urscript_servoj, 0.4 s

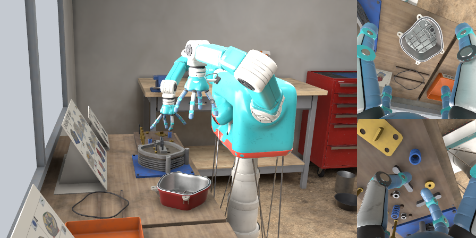R joints 87 93 -101 138 87 -66 -47, 304 -348 903, -1 0 -100, -31 95 1, 24, tips 0 -19 123, 96 0 109, 0 19 123, -95 0 110. L joints 115 81 -76 129 -53 93 -132, 299 240 1140, -1 1 -100, -90 43 1, 126, tips 0 73 123, 73 0 123, 0 -73 123, -73 0 123. Torso joints 428. Base. Camera 600 1528 1469, -18 -95 -26, -98 17 3
servoj([1.5193, 1.6231, -1.7541, 2.4011, 1.5219, -1.1502, -0.8272]) # right
rq_move(206) # right
set_thumb([0.000, -0.019, 0.123]) # right
set_index([0.096, 0.000, 0.109]) # right
set_middle([0.000, 0.019, 0.123]) # right
set_ring([-0.095, 0.000, 0.110]) # right
servoj([2.0152, 1.4120, -1.3316, 2.2428, -0.9242, 1.6317, -2.3071]) # left
rq_move(0) # left
set_thumb([0.000, 0.073, 0.123]) # left
set_index([0.073, 0.000, 0.123]) # left
set_middle([0.000, -0.073, 0.123]) # left
set_ring([-0.073, 0.000, 0.123]) # left
set_torso([0.428])
set_base([0.000, 0.000, 0.0000])

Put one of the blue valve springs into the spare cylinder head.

servoj([1.4940, 1.7249, -1.7601, 2.4102, 1.5238, -1.1434, -0.9334]) # right
rq_move(193) # right
set_thumb([0.000, -0.022, 0.123]) # right
set_middle([0.000, 0.023, 0.123]) # right
set_ring([-0.097, 0.000, 0.108]) # right
servoj([2.0146, 1.4126, -1.3319, 2.2424, -0.9247, 1.6318, -2.3082]) # left
set_base([0.000, 0.000, -0.0002])
